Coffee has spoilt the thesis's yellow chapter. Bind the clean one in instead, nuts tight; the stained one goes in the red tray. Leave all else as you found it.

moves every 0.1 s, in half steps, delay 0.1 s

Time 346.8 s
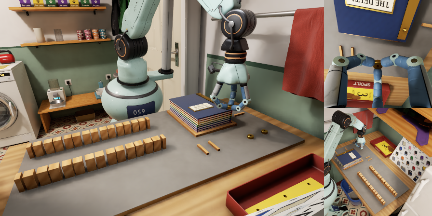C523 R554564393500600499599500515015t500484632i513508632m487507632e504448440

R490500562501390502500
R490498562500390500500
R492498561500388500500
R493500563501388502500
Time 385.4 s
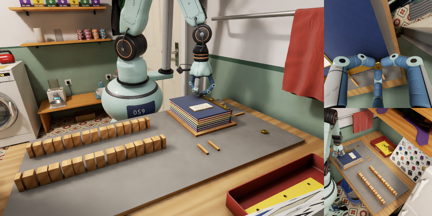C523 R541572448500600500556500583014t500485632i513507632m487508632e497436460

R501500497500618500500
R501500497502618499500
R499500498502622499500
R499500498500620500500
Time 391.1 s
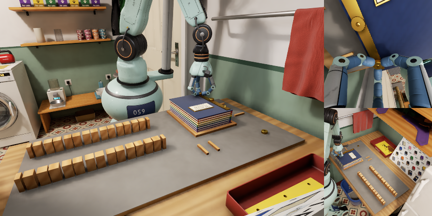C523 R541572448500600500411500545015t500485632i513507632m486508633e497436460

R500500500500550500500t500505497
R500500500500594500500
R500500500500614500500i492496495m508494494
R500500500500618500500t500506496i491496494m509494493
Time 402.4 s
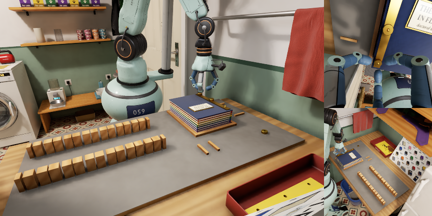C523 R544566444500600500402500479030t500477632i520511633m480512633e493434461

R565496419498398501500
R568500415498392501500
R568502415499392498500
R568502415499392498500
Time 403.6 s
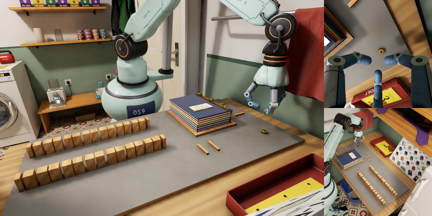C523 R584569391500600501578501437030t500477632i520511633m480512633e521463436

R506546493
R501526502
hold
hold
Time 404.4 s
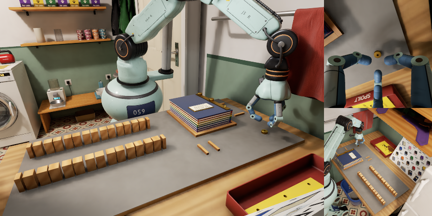C523 R585578390500600500582500443030t500477632i520511633m480512633e525470433

R500538500
R500538500
R500532500
R498524501
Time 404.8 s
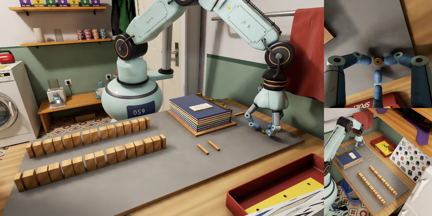C523 R585586390500600500582500443030t500477632i520511633m480512633e527474432

R500512500
hold
Rt500505500i496498500m504498500
hold
hold
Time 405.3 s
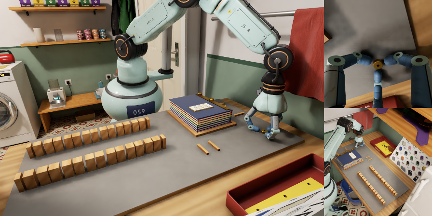C523 R585588390500600500582500443029t500478632i519511632m480511632e528475431

Rt500503500i496498500m504498500
Rt500503500i496498500m504498500
Ri496498500m504498500
Rt500503500i496498500m504498500
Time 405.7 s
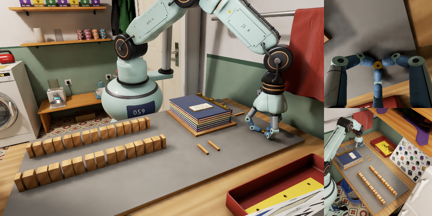C523 R585588390500600500582500443019t500482632i515509632m485509632e528475431

Rt500499500i500499500m500499500
Rt500501499i497498498m502498498
Rt500503497i495497496m505497496
Rt500505497i493496495m507496495
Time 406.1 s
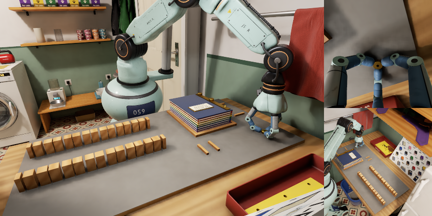C523 R585588390500600500582500443017t500483632i514508632m486508632e528475431

Ri494496496m506497496
hold
Rm505497497
hold
R500498500
R500482500
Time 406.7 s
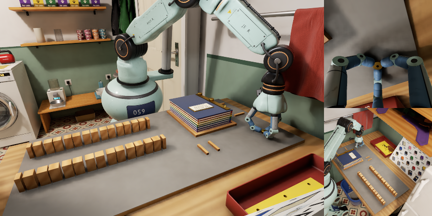C523 R585588390500600500582500442015t500484631i513508631m487507631e528475431

R500462500
R500434500
R498416501500498500500
R493416505500488500500
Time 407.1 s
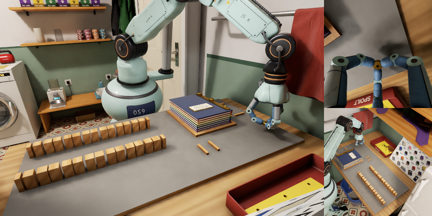C523 R585578390500600500582500443015t500484631i513508631m487507631e526471433

R487426511500472500500
R479452517501440502500
R475478518501412502500
R469494521500400500500
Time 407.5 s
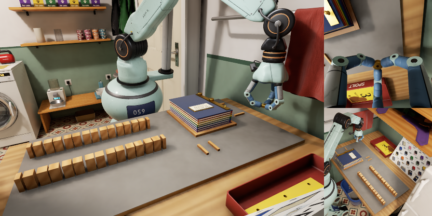C523 R582565393500600500596500473015t500484631i513507631m487507631e520461437

R466500524500398500500
R465500527501398502500
R467500526501398502500
R467500526500396500500
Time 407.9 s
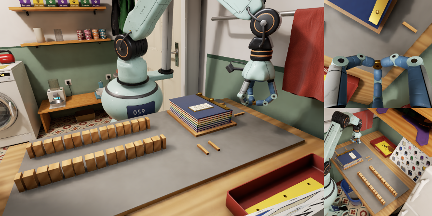C523 R575564398500600500588500547015t500484631i513507631m487507631e515455440

R465500525501396502500
R465498525501396502500
R467500526500398500500
R465500527500398500500
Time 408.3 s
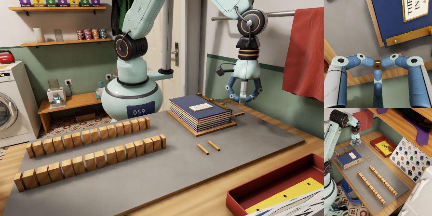C523 R567564404500600500530500596015t500484631i513507631m487507631e511450443

R465500527501400502500
R466500524500402500500
R470500523500410500500
R477498518500428500500
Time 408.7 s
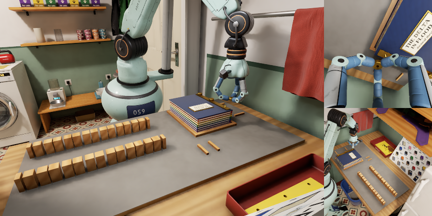C523 R560564409500600500457500591015t500484631i513507631m487507631e506446446

R485500510501452502500
R493500505501476502500
R498500501500492500500
hold
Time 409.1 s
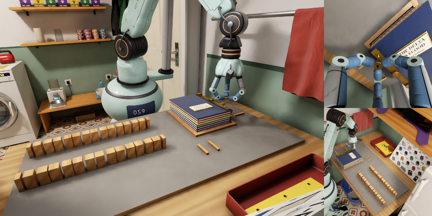C523 R557564411499600500432500573015t500484631i513507631m487507631e504444447

hold
R500510500
R498520501
R497522499
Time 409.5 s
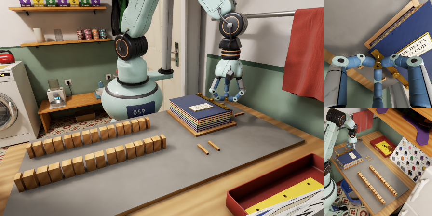C523 R557566411500600500432500573015t500484631i513507631m487507631e504444447

R497518499
R498510501
R500504500
Ri495496497m506498497
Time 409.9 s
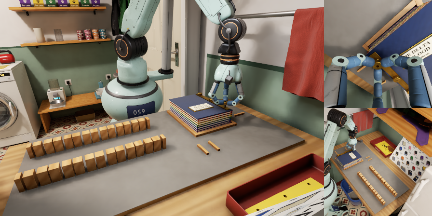C523 R557569411500600500432500573015t500484631i513507631m487507631e506445446

R500500500
hold
R500504500
R500510500
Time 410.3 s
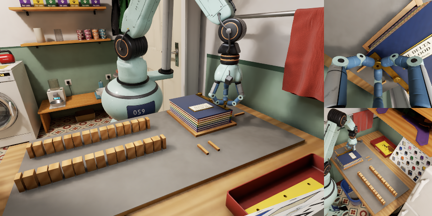C523 R557569411500600500432500573015t500484631i514507632m487508631e506445446

R500512500
R500510500
R500510500
R500496500
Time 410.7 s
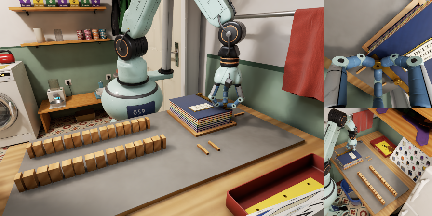C523 R557571411500600500432500573015t500484631i514507632m487508631e507446445

hold
hold
Rm505497497
hold
